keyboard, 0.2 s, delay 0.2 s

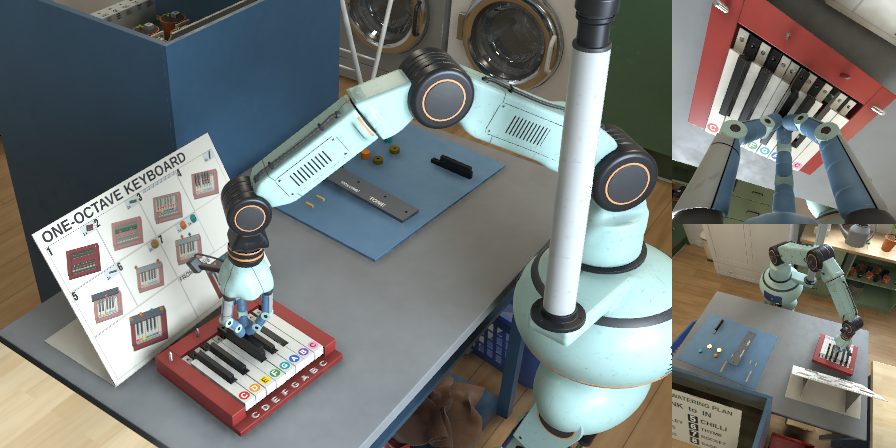R -146 1053 1148, -5 100 -3, 67 6 74, 0, tips 0 -11 146, 6 3 146, -5 3 146. Base. Camera 1140, 1 59 81, 100 -1 0

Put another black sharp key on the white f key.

> f8
